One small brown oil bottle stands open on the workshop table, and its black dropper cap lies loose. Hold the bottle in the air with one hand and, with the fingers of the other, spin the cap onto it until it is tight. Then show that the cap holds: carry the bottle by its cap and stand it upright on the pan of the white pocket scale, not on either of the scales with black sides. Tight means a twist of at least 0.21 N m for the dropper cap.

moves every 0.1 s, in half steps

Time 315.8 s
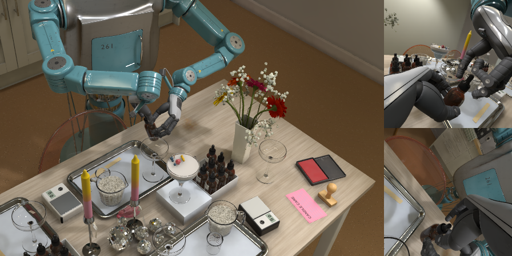C542 R485770560533594509439514578023t516520624i515573625m506544574e420727554 L491783561428555457452505588031t515478624i521432625m504432625e558761661

hold
hold
hold
hold
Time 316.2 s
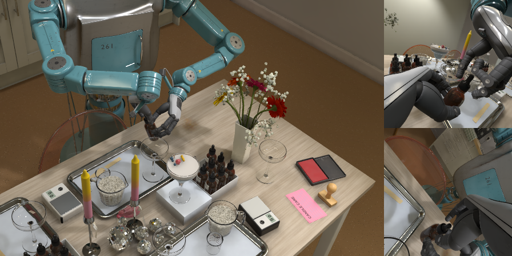C542 R485770560533594509439514578023t516520624i515573625m506544574e420727554 L491783561428555457452505588031t515478624i521432625m504432625e558761661

hold
hold
hold
hold
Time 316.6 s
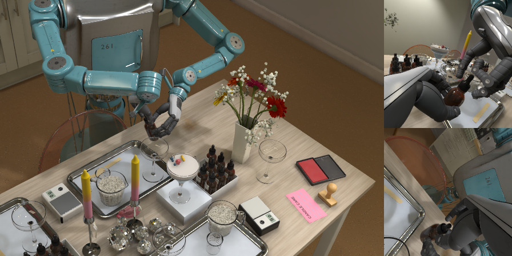C542 R485770560533594509439514578023t516520624i515573625m506544574e420727554 L491783561428555457452505588031t515478624i521432625m504432625e558761661

hold
hold
hold
hold
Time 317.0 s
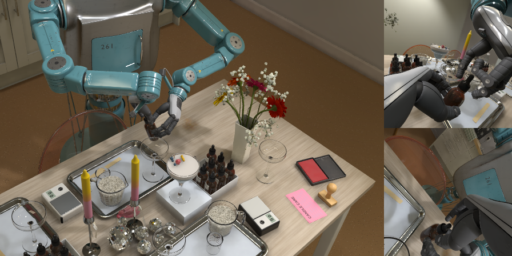C542 R485770560533594509439514578023t516520624i515573625m506544574e420727554 L491783561428555457452505588031t515478624i521432625m504432625e558761661

hold
hold
hold
hold
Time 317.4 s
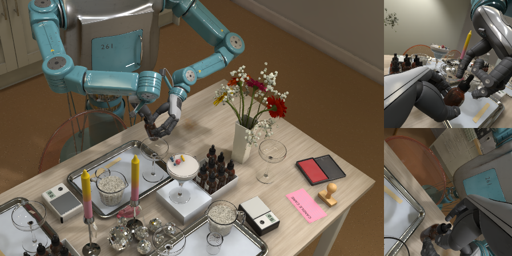C542 R485770560533594509439514578023t516520624i515573625m506544574e420727554 L491783561428555457452505588031t515478624i521432625m504432625e558761661

hold
hold
hold
hold
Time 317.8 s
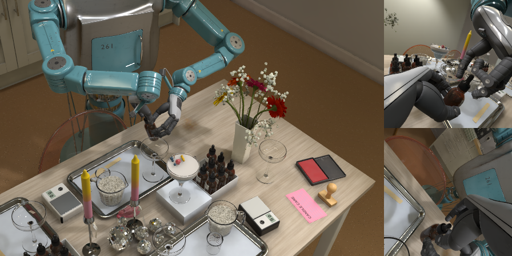C542 R485770560533594509439514578023t516520624i515573625m506544574e420727554 L491783561428555457452505588031t515478624i521432625m504432625e558761661

hold
hold
hold
hold
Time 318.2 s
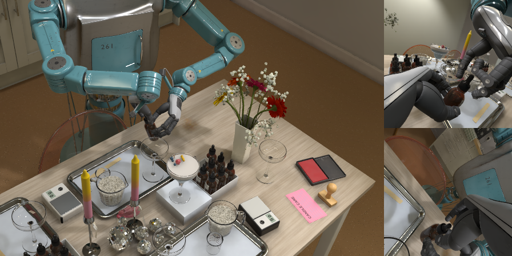C542 R485770560533594509439514578023t516520624i515573625m506544574e420727554 L491783561428555457452505588031t515478624i521432625m504432625e558761661

hold
hold
hold
R504504502500500504500t500502500i500499500e511492503
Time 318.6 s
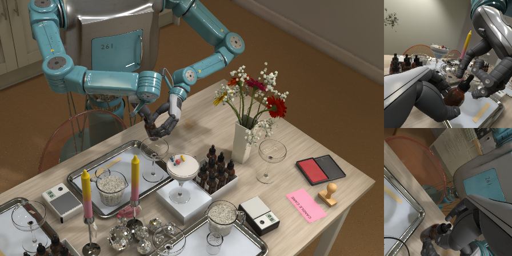C542 R485770560533594509439514578023t516520624i515573625m506544574e420727554 L491783561428555457452505588031t515478624i521432625m504432625e558761661

R507508500500500507500t500505500i500495500e519488507
R507506500e515490505
R502502499499500503500t500504500i500495500
Rt500504500i500495500
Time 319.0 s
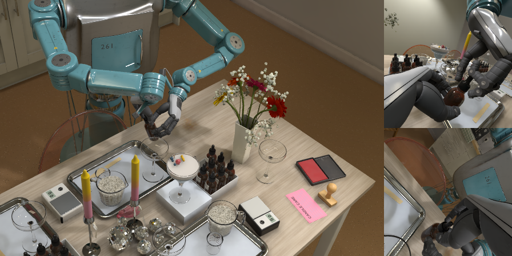C542 R485772560529595509438511578016t516525624i516568625m506544574e422726555 L491783561428555457452505588031t515478624i521432625m504432625e558761661

Rt499504500i499495500
Rt500504500i500495500
R501500502500504500500t499504500i500495500
R500500500505520501500t500504500i500499500e488500496 L498500501497494499500
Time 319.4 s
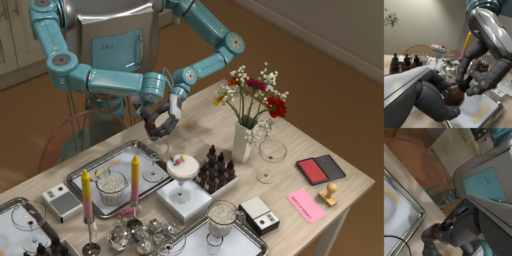C542 R485772560529595509439511578010t515529624i515564626m506544574e422726555 L491783561428555457452505587031t515478624i521432625m504432625e558761661

R500500500514544503500t500505499i501494498 L498500504495488499500
R500500500523572507500t501511497i502487496m500500497 L496500505493480497500
R500502500529592508500t502516495i503482494 L498500504493474497500e469546510
R499502498531602509500m500500497 L496500505491470496500
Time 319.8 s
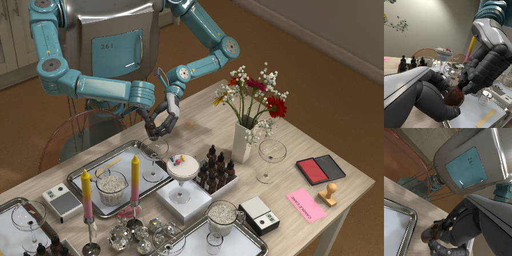C542 R486772560529595509481497598008t515530624i516562625m506544572e413730552 L491783562435554446441510580031t515478624i521432625m504432625e553768663

R499500498533604508500t502517494i503483494m500500497 L494500506489468497500e455548507
R499500498533604508500t502517495m500500497 L494500506489468497500
R499500498532604511500m500500497e396512495 L494500506491470496500
R499502498532606511500 L496500505491470496500
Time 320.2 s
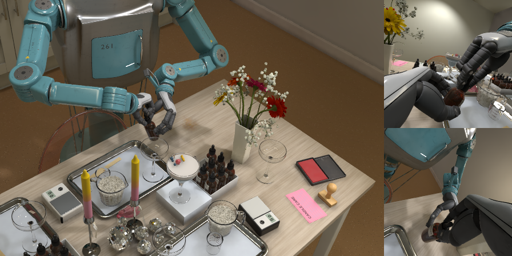C542 R486772560529595509554476581007t515531624i516562625m507544568e393735550 L490783562451551429425516564031t515478624i521432625m504432625e544778664

R500500500531602509500m500500497e412482502 L495500503491470496500
R500500500525582506500e437460501 L495500503492476498500
R500500500518562503500e461440498 L498500504495482499500
R500502500516552504500m500500497e480430498 L499502503495484499500
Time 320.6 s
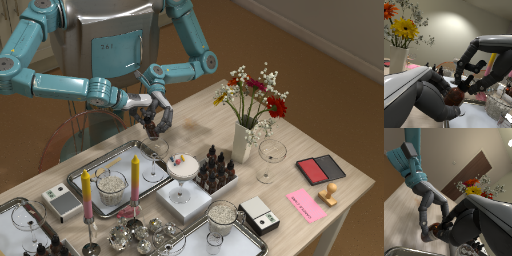C542 R486772560529595509589470535007t515531624i516562625m507544566e380728550 L490783562464547419416521550031t515478624i521432625m504432625e534785664

R498502501515550505500 L497500502495486499500
R498500501515548505500e496442500 L497500502496486498500
R499500503514544503500 L498500501496488498500
R500500500514544503500 L498500501497488499500
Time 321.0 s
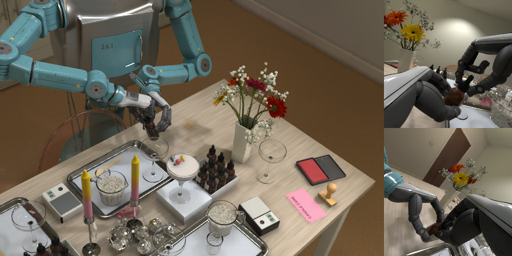C542 R485772560529595509596471495007t515531624i516562625m507544563e378717550 L490783562474545414411523539031t515478624i521432625m504432625e529787664

R500500500514544503500t504517494m500501500 L498500501496488500500
R500500500516548504500 L498500501495486499500
R502500499521570508500e517534497 L498500501493480497500
R502500499529592508500 L496502500493472497500
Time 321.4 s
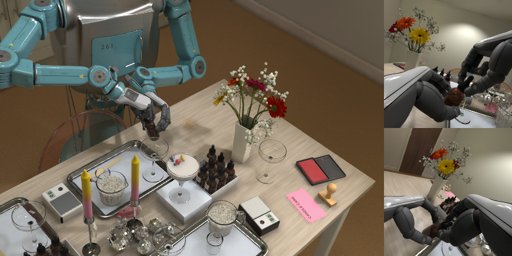C542 R485772560529595510587478456008t516531624i516562625m507545563e379724550 L490783563484542410407525528031t514478624i521432625m504432625e523789663

R500498500531604509500e569522493 L494502501492470498500
R500500500531604509500 L494502501491470496500
R500500500527596509500e591502499 L495500503491472496500
R500500500524584509500 L494500501492476498500
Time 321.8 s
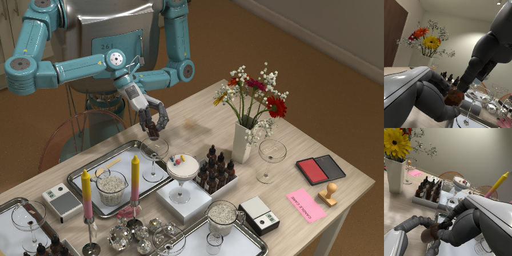C542 R485772560530595509536498407008t517531624i516562625m507545563e394728549 L490783563505536407404529506031t515478624i521432625m504432625e511791660

R501498502521566508500 L496500500495482499500
R501500502516548507500 L497502499497488499500e482500485
R500500500508526505500 L498502501497494499500
hold
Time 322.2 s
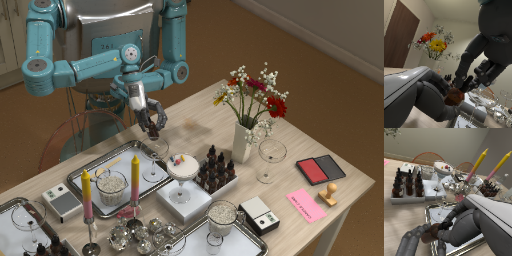C542 R485772560529595509500510400008t515531624i516562625m507545563e405729550 L489783563515533407405529495031t515478624i521432625m504432625e506792658

hold
R500500500
hold
hold
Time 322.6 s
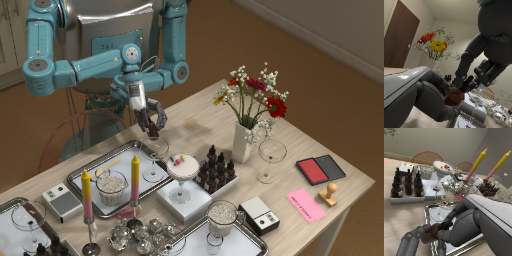C542 R485772560529595509500510400008t515531624i516562625m507545563e405728550 L489783563515532407405529495031t515478624i521432625m504432625e506791658

hold
Rt502508498i500491498 L500500500500498500500t502474492i499516495m500510497
Rt500499500i500499500 Lt503471491i499518495m500511497
Ri500501500 Li499519494
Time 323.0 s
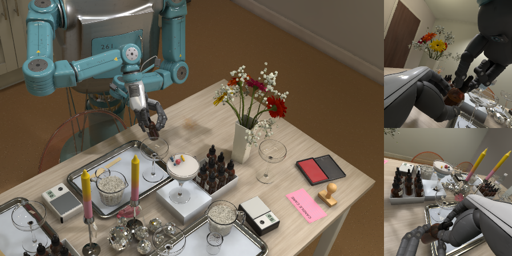C542 R485772560529595509500510400008t515530624i516563626m507545563e405728550 L489783563515532407405529495030t515478624i521432625m504432625e506791657

Rt500499500i500502500 Lt503471491m501511496
Rt500499500i500502500
Rt500498500i500502500
Rt501494500i500506500m500499504
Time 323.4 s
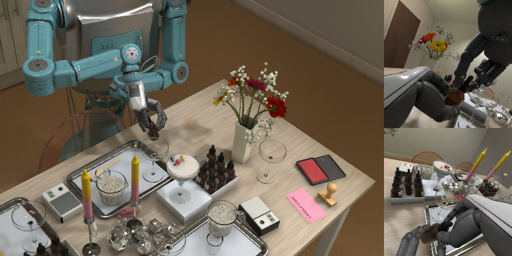C542 R485772560529595509500510400012t515528624i516565626m507545563e405728550 L489783563515532407405530495030t515478624i521433625m505432625e506791657

Rm500499506
Ri499505500m500500506
Rm500500506
Rm500499505
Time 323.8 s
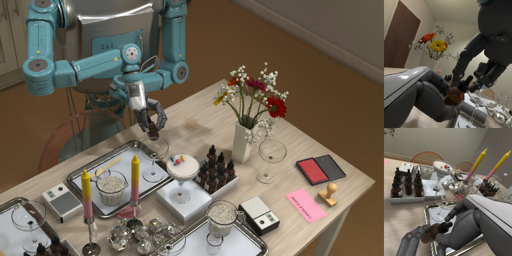C542 R485772560529595509499510400020t515523624i516571626m507544569e405728550 L489783563515532407405529495030t515478624i521433625m505432625e506791657

Rm500500502
R500498500501498497500m500500502 L500498500499504503500
R497496499503492493500 L499498498500508507500
R496494498506484487500 L499496498498512513500
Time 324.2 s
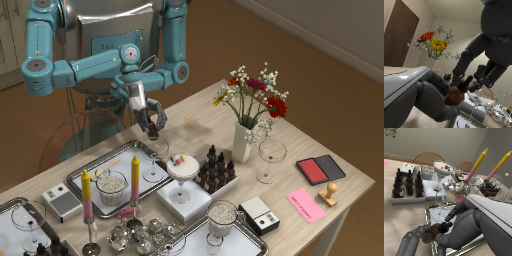C542 R485772560531595511502511401020t515522624i515572626m507544573e403729550 L489783563512533406404527497030t515478624i521433625m505432625e507792658

R496492498507476481500 L498494497497518518500t503469490i500520494m500512496
R496492498509470480500e435504497 L498494497496522521500
R496492498509470480500e434504500 L498492497496522524500
R498490497508470479500e434508503 L496492498496522524500
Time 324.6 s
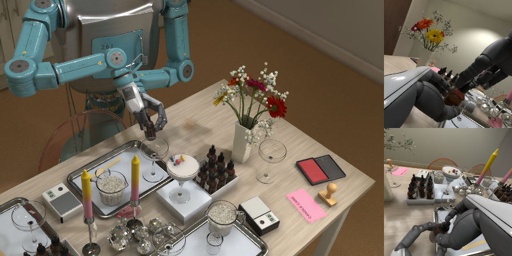C542 R485770560540589523523515404020t515522624i515572626m507544574e391730549 L488782562494531405401513511030t514478624i522433626m504432626e512792661

R498492497508470479500 L496492498496522524500
R497494495508470479500 L496494498496522524500
R497494495508470479500 L496492498497524523500
R498496497511470479500 L496492498496524521500e540492511
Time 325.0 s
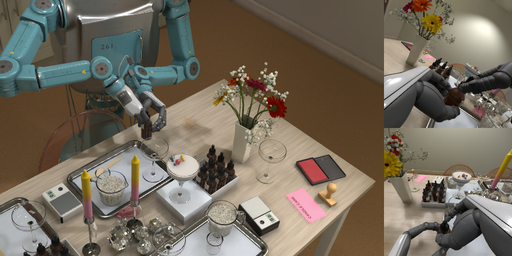C542 R485768560546580538546515412020t515522624i515572626m507544574e379732551 L486780561473526407404496527030t514478624i522433626m504432626e519791665

R498496497511470479500 L493490497495522522500e538490509
R498498497507474481500 L496492498496520521500
R498496497505480485500 L497492499498516515500
R499498498504488491500 L497496499499510510500
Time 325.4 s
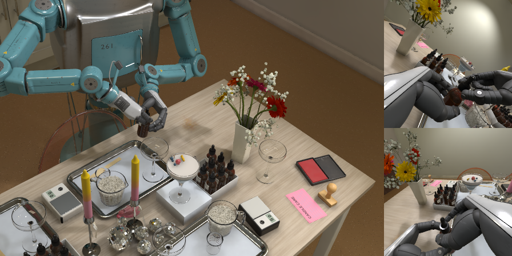C542 R484767560548572551563512423020t515522624i515572626m507544574e372734553 L484778561457518412410484541030t514478624i522433626m504432626e525789667

L500498500499504505500
L500500500
hold
hold
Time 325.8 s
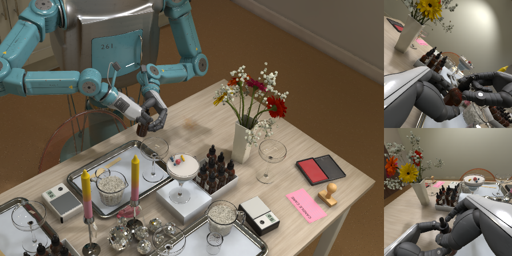C542 R484767559548570552565512425020t515522624i515572626m507544574e372734553 L484778561454517413411482543030t514478624i522433626m504432626e526789667

hold
hold
hold
hold
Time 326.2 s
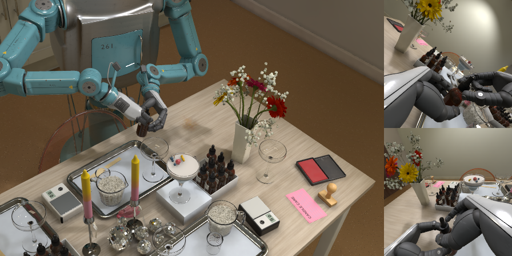C542 R484767559548570552565512425020t515522624i515572626m507544574e372734553 L484778561455517412411482543030t514478624i522433626m504432626e526789667

hold
hold
hold
hold
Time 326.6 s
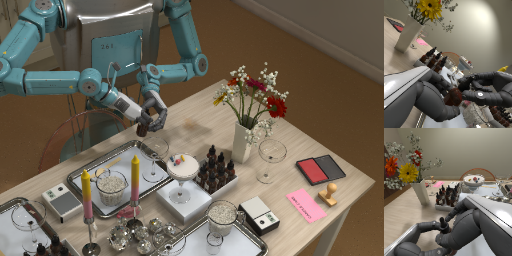C542 R484767559548570552565512425020t515522624i515572626m507544574e372734553 L484778561455517412411482543030t514478624i522433626m504432626e526789667

hold
hold
hold
hold
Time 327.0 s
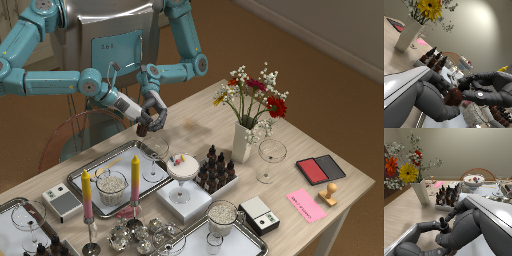C542 R484767559548570552565512425020t515522624i515572626m507544574e372734553 L484778561455517412411482543030t514478624i522433626m504432626e526789667

hold
hold
hold
hold
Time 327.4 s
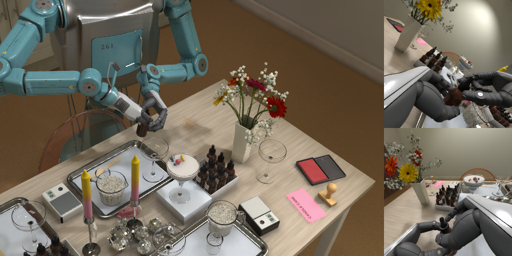C542 R484767559548570552565512425020t515522624i515572626m507544574e372734553 L484778561455517412411482543030t514478624i522433626m504432626e526789667

hold
hold
hold
hold
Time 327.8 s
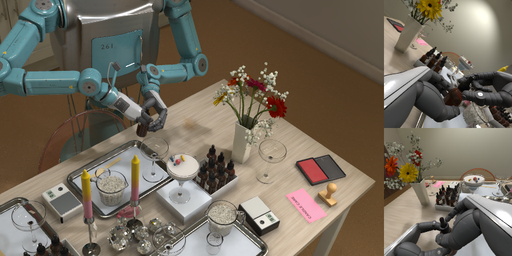C542 R484767559548570552565512425020t515522624i515572626m507544574e372734553 L484778561455517412411482543030t514478624i522433626m504432626e526789667

hold
hold
hold
hold
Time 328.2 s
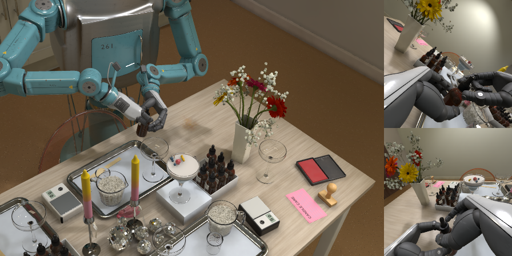C542 R484767559548570552565512425020t515522624i515572626m507544574e372734553 L484778561455517412411482543030t514478624i522433626m504432626e526789667

hold
hold
hold
hold
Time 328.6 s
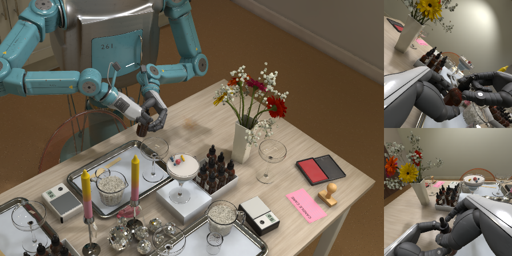C542 R484767559548570552565512425020t515522624i515572626m507544574e372734553 L484778561455517412411482543030t514478624i522433626m504432626e526789667

hold
hold
hold
hold
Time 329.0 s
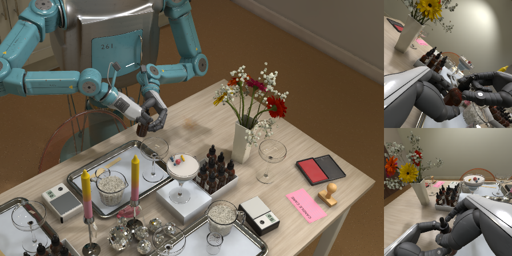C542 R484767559548570552565512425020t515522624i515572626m507544574e372734553 L484778561455517412411482543030t514478624i522433626m504432626e526789667

hold
hold
hold
hold
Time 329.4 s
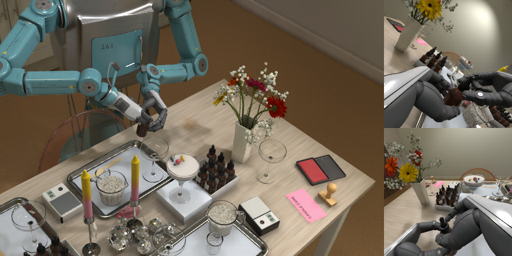C542 R484767559548570552565512425020t515522624i515572626m507544574e372734553 L484778561455517412411482543030t514478624i522433626m504432626e526789667

hold
hold
hold
hold
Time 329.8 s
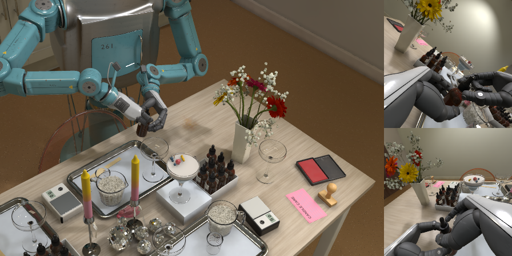C542 R484767559548570552565512425020t515522624i515572626m507544574e372734553 L484778561455517412411482543030t514478624i522433626m504432626e526789667

R497502499500500496500t500504500i500493499
R497504499500500493500
R497502499t500504500i500494500
Rt499504500i500496500
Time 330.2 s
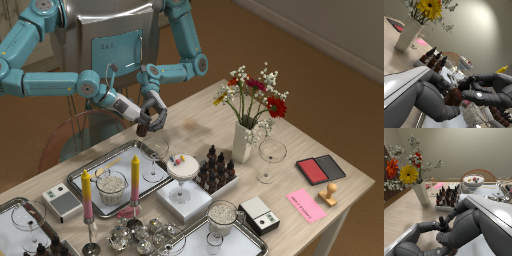C542 R484767559550569552565510425014t516526624i515565625m507544574e370735553 L484778561455517412411482543030t514478624i522433626m504432626e526789667

R500500500i500496500
Rt500504500i501495500
Rt500499500i500499500
Rt501515496i502485495m500500499
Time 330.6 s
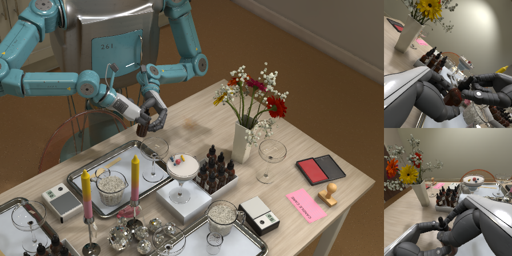C542 R484767559550569552565510425010t515528624i516563626m507544574e370735553 L484778561455517412411482543030t514478624i522433626m504432626e526789667

R498500501500508500500t503530489i505471487m500500497
R498500504497518499500t505540481i508463479
R498500504496526500500t505538481m500500497
R499500505493532500500t505539480i508462478m500500497
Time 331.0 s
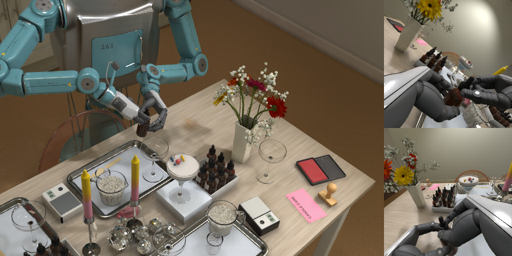C542 R484767559556570545556509418006t515531624i515561625m507544571e370737554 L484778561455517412411482543030t514478624i522433626m504432626e526789667

R499500505493536500500t505538481m500500497
R499500505495536499500m500500497e516518500
R498500504495536499500
R499500505495536499500m500500497
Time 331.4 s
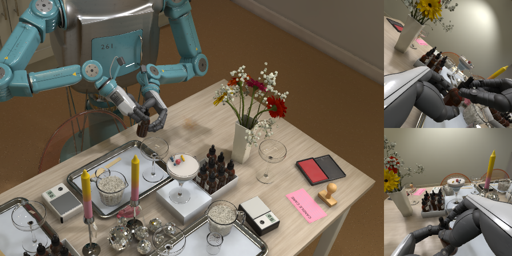C542 R484767560565571527534505406006t514532624i516561625m507544567e373741554 L484778561454517413411482543030t513478624i522433626m504432626e526789667

R499498505493536500500
R500500504493536500500t507538481m500500497
R500500504493536500500
R499500503493536500500
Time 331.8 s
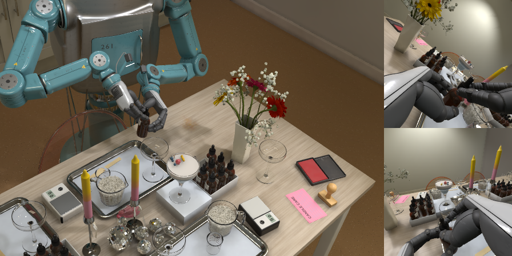C542 R484767560570571506509500400005t511532623i516562625m507544564e382747554 L484778561454517413411482543030t512477624i522433626m504431627e526789667

R499500503495532499500t511537482m500501499e552516501
R501500502495526499500
R500500500
hold
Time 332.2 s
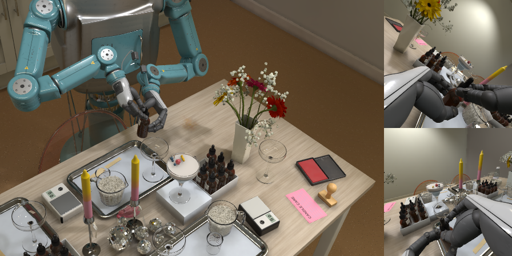C542 R484767561570571492492498400005t509533623i516562625m507545563e390749555 L484778561454516413412482543030t510476624i522433626m505430627e526789667

R500500496498502501500t514536482
hold
hold
Rt510525490i504473488
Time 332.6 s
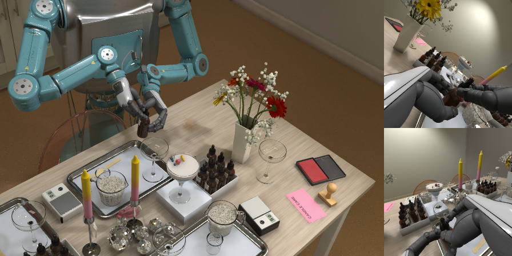C542 R484767561570571492491498400005t509533623i516562626m507545563e391749555 L484778561454516413412482543030t510476624i522433626m505430627e526789667

Rt502506499i500493498
Rt500499500i500501500
Rt500498500
Rt501498500i501501500
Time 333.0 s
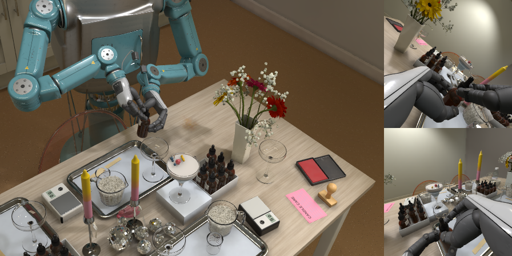C542 R483767560570571492491497400009t509531623i516564626m507545563e391749554 L484778561454517413412482543030t512477624i522432626m504431626e526789667

Rt500498500i500502500
Rt502493500i500506499m500499503
Rt504492501i499505499m500499507
Rt505493501m499498507
